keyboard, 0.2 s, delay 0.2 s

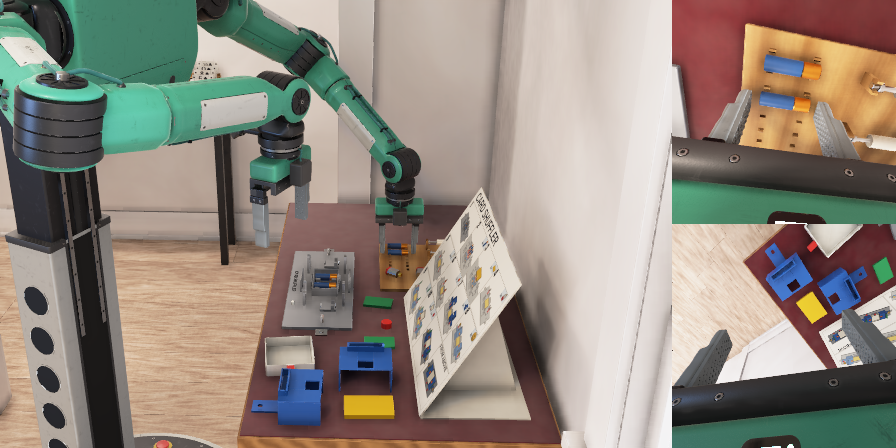R -83 550 1224, 0 100 0, 46 0 89, 110. L 151 873 1812, 0 100 1, 100 0 -3, 62. Base. Camera 902, 0 41 91, 100 0 0

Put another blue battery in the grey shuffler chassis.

L> f1 w1 x53
